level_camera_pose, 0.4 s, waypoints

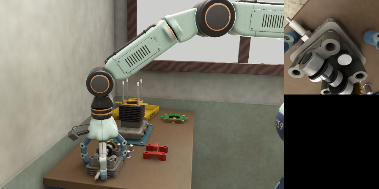R -110 391 698, 1 100 1, -13 0 99, 109, tips 0 -63 147, 54 31 146, -54 31 146. Base. Camera 411, 0 25 97, 100 -1 0
R472598424501600501487500599109t500500500i500500500m500500500 B500500500

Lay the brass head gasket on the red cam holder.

R473588425501600501487500599109
